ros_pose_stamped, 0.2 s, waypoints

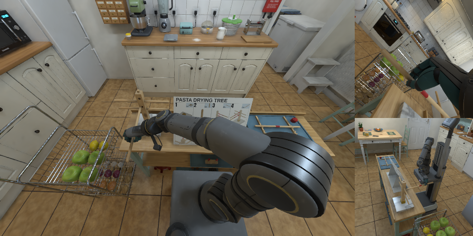R 259 367 213, 6 33 -94, -2 95 33, 7, tips 12 30 104, 17 49 105, 4 50 105. Base. Camera 15 161 687, 62 2 -78, 3 -100 0
pose: {position: {x: 0.2588, y: 0.3670, z: 0.2134}, orientation: {x: -0.004, y: 0.986, z: 0.165, w: 0.029}}
gripper: {position: 0.0065}
thumb: {thumb_x: 0.0121, thumb_y: 0.0304, thumb_z: 0.1044}
index: {index_x: 0.0172, index_y: 0.0490, index_z: 0.1051}
middle: {middle_x: 0.0039, middle_y: 0.0501, middle_z: 0.1051}
base: {forward: 0.0000, left: 0.0000, turn_left: 0.000}

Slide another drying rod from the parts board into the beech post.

pose: {position: {x: 0.2615, y: 0.3689, z: 0.2129}, orientation: {x: 0.013, y: 0.986, z: 0.164, w: 0.036}}
gripper: {position: 0.0000}
thumb: {thumb_x: 0.0121, thumb_y: 0.0436, thumb_z: 0.0996}
index: {index_x: 0.0171, index_y: 0.0394, index_z: 0.1011}
middle: {middle_x: 0.0040, middle_y: 0.0452, middle_z: 0.1030}
base: {forward: 0.0000, left: -0.0002, turn_left: 0.000}
